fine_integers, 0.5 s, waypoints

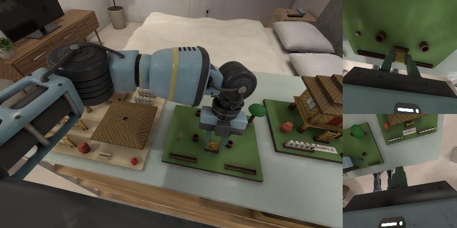R 421 -351 279, 0 -1 -100, -1 -100 1, 0. L 427 -68 52, -26 0 -96, 0 -100 0, 34. Base. Head 12 51. Camera 196 15 463, 62 13 -78, 20 -98 0
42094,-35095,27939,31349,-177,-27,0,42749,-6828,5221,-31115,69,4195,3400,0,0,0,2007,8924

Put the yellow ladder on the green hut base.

42135,-35101,27911,31349,-176,-37,7,42749,-6826,5220,-31134,69,4193,5100,-3,19,1,2002,8923
